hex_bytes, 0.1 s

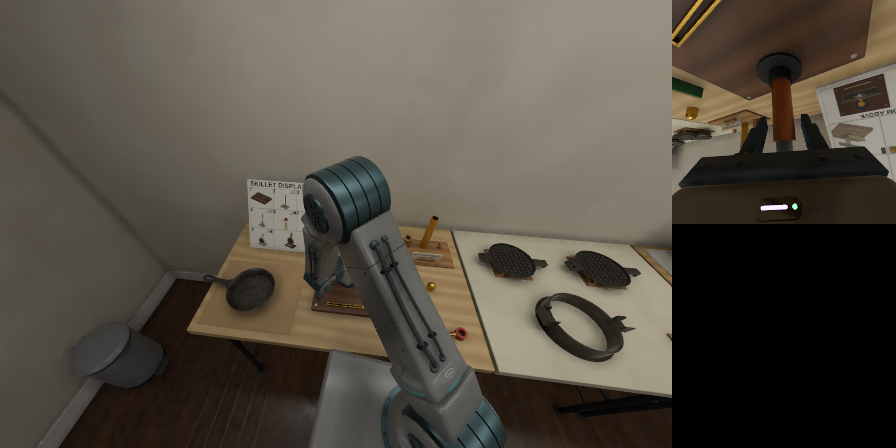R 46 684 458, 40 68 61, -83 0 55, 48. Base. Camera 792, 0 71 70, 100 0 0

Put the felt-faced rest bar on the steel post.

834803773800800800914800800800
